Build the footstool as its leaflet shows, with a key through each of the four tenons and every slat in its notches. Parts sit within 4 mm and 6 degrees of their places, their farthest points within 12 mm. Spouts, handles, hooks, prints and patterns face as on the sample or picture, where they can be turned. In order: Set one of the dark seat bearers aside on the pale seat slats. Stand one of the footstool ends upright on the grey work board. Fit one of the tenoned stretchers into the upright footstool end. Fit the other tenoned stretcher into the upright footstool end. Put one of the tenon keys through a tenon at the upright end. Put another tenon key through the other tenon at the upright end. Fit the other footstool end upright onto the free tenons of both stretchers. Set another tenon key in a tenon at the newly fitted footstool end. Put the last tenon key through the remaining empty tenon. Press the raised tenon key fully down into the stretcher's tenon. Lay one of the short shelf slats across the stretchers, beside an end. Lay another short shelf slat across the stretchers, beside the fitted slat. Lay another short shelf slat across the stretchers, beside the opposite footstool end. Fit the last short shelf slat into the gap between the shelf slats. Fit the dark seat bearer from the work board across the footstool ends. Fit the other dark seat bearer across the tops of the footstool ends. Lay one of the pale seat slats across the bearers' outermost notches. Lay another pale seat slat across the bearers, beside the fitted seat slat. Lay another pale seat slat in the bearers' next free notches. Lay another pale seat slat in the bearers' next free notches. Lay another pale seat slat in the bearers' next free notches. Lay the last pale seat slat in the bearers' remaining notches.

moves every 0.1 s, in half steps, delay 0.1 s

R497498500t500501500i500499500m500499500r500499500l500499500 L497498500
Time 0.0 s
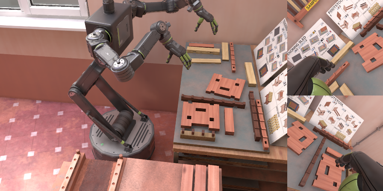C540 R536728581499600500593501464096t515488623i521606624m504606625r487607622l472604602e468699531 L586728666500600500406500535096t515512623i521394624m504394625r487393622l472396602e538716736

Rt500512501i500488501m500488500r500488500l500491505
Rt500512501i500486501l500492504
Rt500514500i500487500m500488500r500489500
Rt500513500i500488500m500488500r500488500l501489503
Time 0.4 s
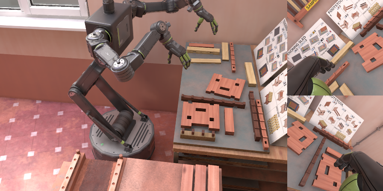C540 R536728581499600500593501464079t515499624i521592625m504595625r487595622l472595607e468699531 L586728666499600500406499535096t515512623i521394624m504394625r487393622l472396602e538716736

Rt500513500i500488500m500488500r500488500l500487502
Rt500514500i500488500m500488500r500488500l500488501
Rt500512500i500488500m500488500r500488500
Rt500510500i500495500m500488500r500488500l500492499
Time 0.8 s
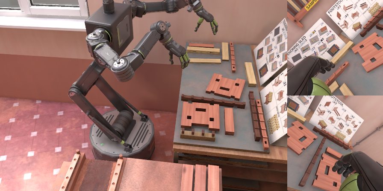C540 R536728581499600500593501464047t515516624i521577625m504580625r488580622l473579610e468699531 L586728666499600500406499535096t515512623i521394624m504394625r487393622l472396602e538716736

Rt500502500i500495500m500495500r500495500l500498499
Rt500502500m500496500r500496500l500497500
Rt500503499l500498500
Rt501515497i500492499m500495499
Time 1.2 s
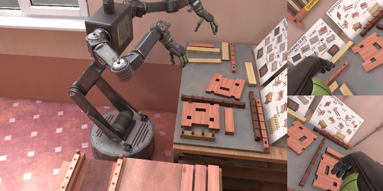C540 R536728581499600500593501464034t515522624i521571625m504571625r488571622l473575609e468699531 L586728666499600500406499535096t515512623i521394624m504394625r487393622l472396602e538716736

Rt500505499i500496499m500498499
Rt500497501i500501500m500501500
hold
hold
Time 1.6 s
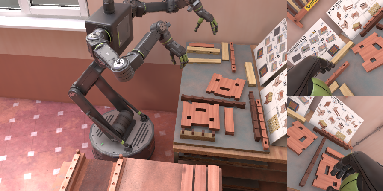C540 R536728581499600500593501464027t515527624i521568625m504569625r488570622l473573609e468699531 L586728666500600500406499535096t515512623i521394624m504394625r487393622l472396602e538716736

hold
Ri500501500
R497496500t500499500
R494496500
hold
R497498500
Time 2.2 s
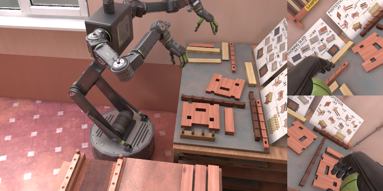C540 R536727581499600500593501464031t515524624i521570625m504570625r488570622l473573609e468699531 L586728666499600500406499535096t515512623i521394624m504394625r487393622l472396602e538716736

hold
hold
B503498502
B512494508
B525489517
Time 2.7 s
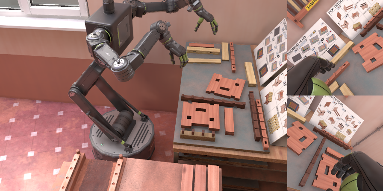C540 R537727581499600500594500465031t515524624i521570625m504570625r488570622l473573609e468699531 L586727666500600500406500535096t515512623i521394624m504394625r487393622l472396602e538716736

B536484525
B544481530
B549479533
B551478534
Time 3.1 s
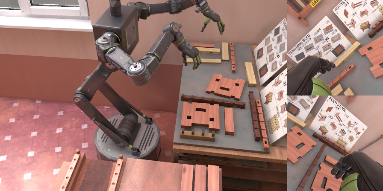C540 R555728576499600500596501472031t515524624i521570625m504570625r488570622l473573609e487699522 L598728665500600500404500527096t515512623i521394624m504394625r487393622l472396602e543716732

B549478533
B544481530
B536484525
B525489518
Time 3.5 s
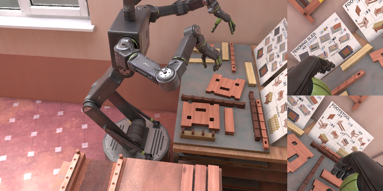C540 R579728572499600500598501482031t515524624i521570625m504570625r488570622l473573609e517699512 L613728664499600500402499518096t515512623i521394624m504394625r487393622l472396602e552716726

B513494509
hold
hold
hold
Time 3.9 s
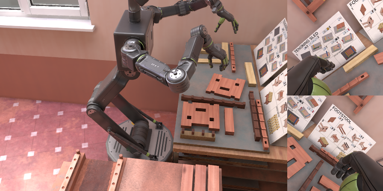C540 R584727572499600500599501484031t515524624i521570625m504570625r488570622l473573609e528699509 L616727665500600500401500516096t515512623i521394624m504394625r487393622l472396602e555716725

hold
hold
hold
hold
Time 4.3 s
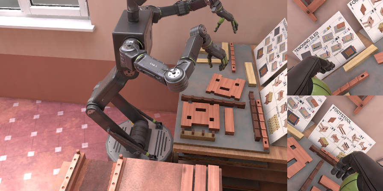C540 R585728572499600500599501484031t515524624i521570625m504570625r488570622l473573609e527699509 L616728665499600500401499516096t515512623i521394624m504394625r487393622l472396602e555716724

hold
hold
hold
hold
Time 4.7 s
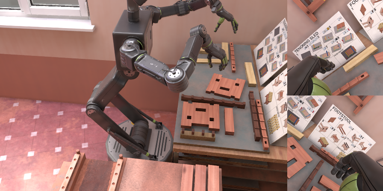C540 R584727572499600500599501484031t515524624i521570625m504570625r488570622l473573609e527699509 L616727665500600500401500516096t515512623i521394624m504394625r487393622l472396602e555716724

R500502503503502500500
R501506510510504502500
R504510518514504503500
R506514527520508503500e507506507
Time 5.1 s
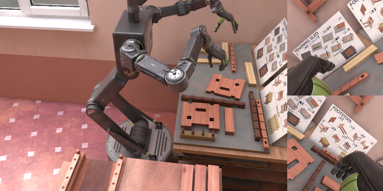C540 R585729574498600505598502482031t515524624i521570625m504570625r488570622l473573609e528700509 L616728665499600500401499516096t515512623i521394624m504394625r487393622l472396602e555716724

R508516534527512505500e508506509
R509520541532514508500e508516506
R510522548538516511500e511518509
R513528554544520514500e512522513
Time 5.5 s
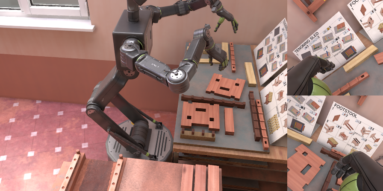C540 R587733583495597526596512475031t515524624i521570625m504570625r488570622l473573609e529702511 L616727665500600500401500516096t515512623i521394624m504394625r487393622l472396602e555716724

R514526558549526517500e511524512
R514526564553530521500e511524512
R516526565556534524500e514528517
R520524567560538528500e514536520
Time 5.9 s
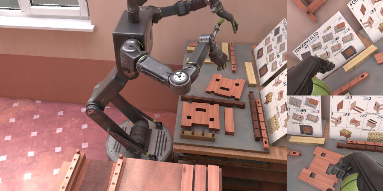C540 R591739597491579561586537465031t515524624i521570625m504570625r488570622l473573609e532707513 L616728665499600500401499516096t515512623i521394624m504394625r487393622l472396602e555716724

R523520567563542534500e511536517
R525522564566546540500e512540521
R530522560568550545500e511544523
R533522554570554552500e509544524
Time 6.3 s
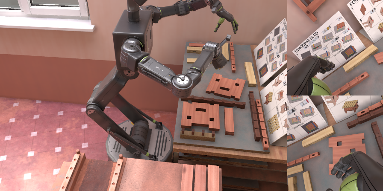C540 R597742614500540592558574468031t515524624i521570625m504570625r488570622l473573609e535715517 L616728665499600500401499516096t515512623i521394624m504394625r487393622l472396602e555716724

R537522550572556558500e508540523
R543518545578558564500e506546527
R550510538585560571500e506546530
R560502528593562580500e506542533
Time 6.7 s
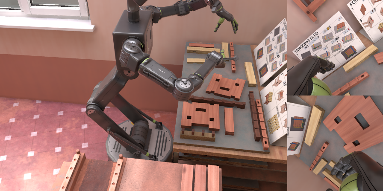C540 R607745625535493594509599504031t515524624i521570625m504570625r488570622l473573609e536724523 L616728665499600500401499516096t515512623i521394624m504394625r487393622l472396602e555716724

R573486513597562581500e509534536
R582464493595558573500e512516530
R587452475589554564500e515506527
R587456458584552558500e514502526
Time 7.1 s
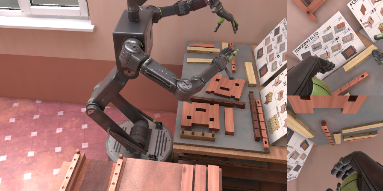C540 R626740625581473552476565572031t515524624i521570625m504570625r488570622l473573609e538731530 L616728665499600500401499516096t515512623i521394624m504394625r487393622l472396602e555716724

R583468448582552557500
R581484439579552557500
R574502435578552555500
R562516432577552554500
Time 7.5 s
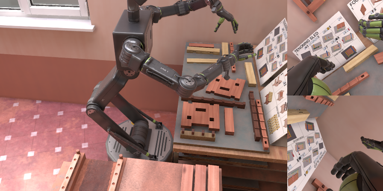C540 R646737611600498504496502600031t515524624i521570625m504570625r488570622l473573609e542730535 L616728665500600500401500516096t515512623i521394624m504394625r487393622l472396602e555716724

R551530432575552553500
R540540434570552550500
R527548438565550548500
R515552447561550547500
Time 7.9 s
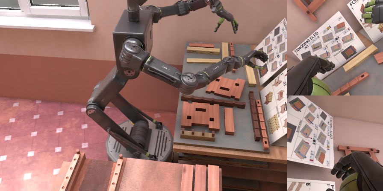C540 R657747596587542476542458580031t515524624i521570625m504570625r488570622l473573609e544729540 L616728665499600500401499516096t515512623i521394624m504394625r487393622l472396602e555716724

R504558455557548545500e509500524
R494558465553546541500e509496521
R488554470547544538500e505496520
R482550478542540535500e507496521
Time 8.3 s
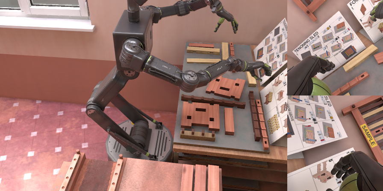C540 R656761587558578476579452538031t515524624i521570625m504570625r488570622l473573609e546729544 L616728665499600500401499516096t515512623i521394624m504394625r487393622l472396602e555716724

R476548484536536532500e507496519
R475542488532532530500e504498516
R476534492526528527500e505496517
R477528497522524523500e508494517
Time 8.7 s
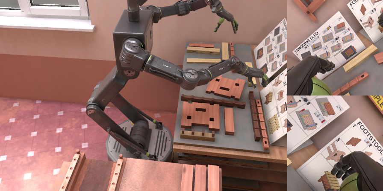C540 R651772584532594487595468503031t515524624i521570625m504570625r488570622l473573609e547729548 L616728665499600500401499516096t515512623i521394624m504394625r487393622l472396602e555716724

R477522500518520519500e504496513
R480516500514516514500e503500511
R484510498510512510500e503500509
R490506498507506507500
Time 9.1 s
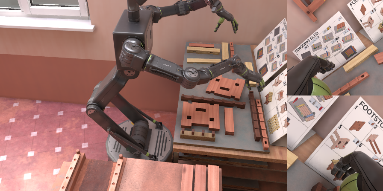C540 R647778585518598496597482486031t515524624i521570625m504570625r488570622l473573609e548728550 L616728665500600500401500516096t515512623i521394624m504394625r487393622l472396602e555716724

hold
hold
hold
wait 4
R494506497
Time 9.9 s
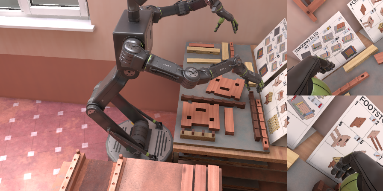C540 R646778585515599498598484484031t515524624i521570625m504570625r488570622l473573609e548728550 L616728665499600500401499516096t515512623i521394624m504394625r487393622l472396602e555716724

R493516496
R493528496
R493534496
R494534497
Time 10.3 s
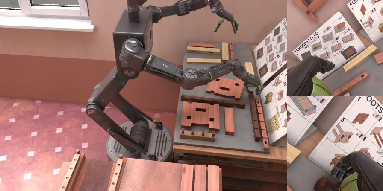C540 R645783584515599498598484485031t515524624i521570625m504570625r488570622l473573609e547730550 L616728665499600500401499516096t515512623i521394624m504394625r487393622l472396602e555716724

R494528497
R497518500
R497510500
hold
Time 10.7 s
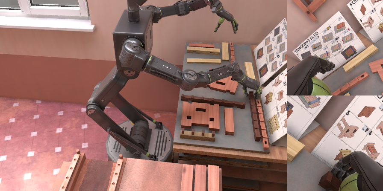C540 R645789584515599498598484484031t515524624i521570625m504570625r488570622l473573609e546733551 L616728665499600500401499516096t515512623i521394624m504394625r487393622l472396602e555716724

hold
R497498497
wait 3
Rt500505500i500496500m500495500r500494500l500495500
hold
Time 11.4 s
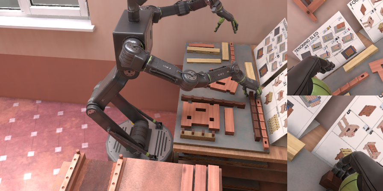C540 R645789584515599498598484484031t515524624i521570625m504570625r488570622l473573609e546734552 L616728665499600500401499516096t515512623i521394624m504394625r487393622l472396602e555716724

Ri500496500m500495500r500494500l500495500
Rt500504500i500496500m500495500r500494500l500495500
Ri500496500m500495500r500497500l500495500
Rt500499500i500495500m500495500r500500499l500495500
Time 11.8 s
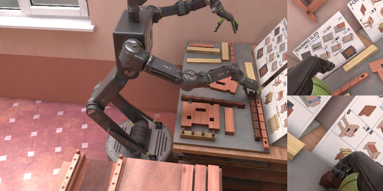C540 R645789584516599498598484484021t515528624i521565625m504564625r487563622l473566609e546734552 L616728665499600500401499516096t515512623i521394624m504394625r487393622l472396602e555716724

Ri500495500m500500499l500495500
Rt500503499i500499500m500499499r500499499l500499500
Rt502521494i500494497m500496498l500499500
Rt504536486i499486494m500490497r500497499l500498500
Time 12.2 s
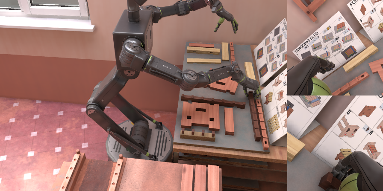C540 R645789584516599498598484485020t515526625i521561626m504562625r487563621l472562609e546734552 L616728665499600500401500516096t515512623i521394624m504394625r487393622l472396602e555716724

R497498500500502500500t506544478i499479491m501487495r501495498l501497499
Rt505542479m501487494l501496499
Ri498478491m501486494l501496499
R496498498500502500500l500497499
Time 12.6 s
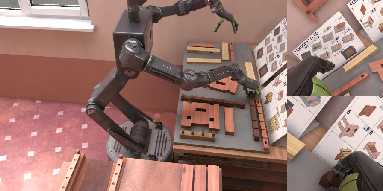C540 R645789584515599497598484484016t516530624i522561625m504561625r488562621l473562609e546733552 L616728665499600500401499516096t515512623i521394624m504394625r487393622l472396602e555716724

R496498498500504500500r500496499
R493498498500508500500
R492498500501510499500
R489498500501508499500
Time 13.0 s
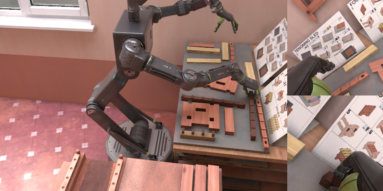C540 R644789584515599496597485482016t515530624i516561625m504561625r488561621l472561609e546734552 L616728665499600500401499516096t515512623i521394624m504394625r487393622l472396602e555716724

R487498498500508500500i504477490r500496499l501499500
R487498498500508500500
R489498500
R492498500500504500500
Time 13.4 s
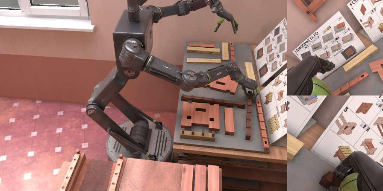C540 R642789584515599496596484477016t515530624i517561625m504561625r487561621l472561609e546734552 L616728665499600500401499516096t515512623i521394624m504394625r487393622l472396602e555716724

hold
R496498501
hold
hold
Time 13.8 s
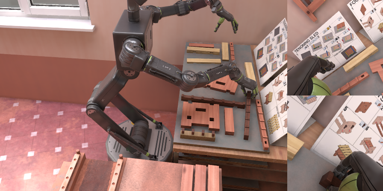C540 R642789584515599495596484476016t515530624i518561625m504561625r487561621l472561609e546735551 L616728665499600500401500516096t515512623i521394624m504394625r487393622l472396602e555716724

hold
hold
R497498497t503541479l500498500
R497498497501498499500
